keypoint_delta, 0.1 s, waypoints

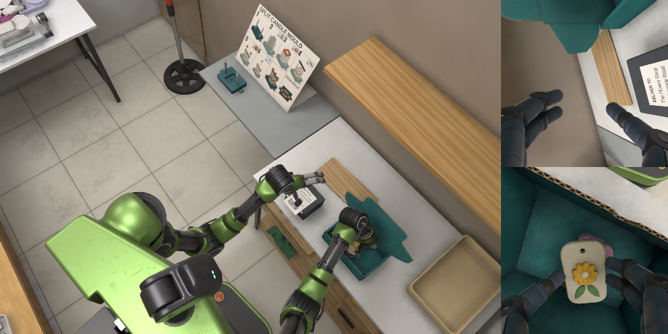R 422 1418 370, 1 100 0, -93 0 38, 47, tips 0 -32 145, 12 32 147, -12 32 146. L 247 1256 564, 82 49 29, -53 85 5, 53, tips 0 36 145, 12 -34 147, -12 -34 147. Base. Camera 2271, 1 90 44, 100 -1 0

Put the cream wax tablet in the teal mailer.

R500500500486500506514499495t500509498i500491498m500491498 L500501501498503499502495499t500500500i500500500m500500500 B501500500
